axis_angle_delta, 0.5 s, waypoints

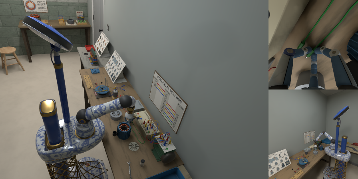R 493 101 10, 2 1 -100, -98 -18 -2, 7, tips 0 -13 142, 8 8 142, -7 8 142. Base. Camera -59 -966 1302, 37 71 -59, 92 -39 11

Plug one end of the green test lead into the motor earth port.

position: -0.2 -0.1 1.5; rotation: -0.43 0.88 -0.19 0.8; gripper: 1.1; thumb: 0.0 2.0 -1.1; index: -2.2 -1.6 -1.7; middle: 2.1 -1.6 -1.7
base: 0.0 0.0 0.0
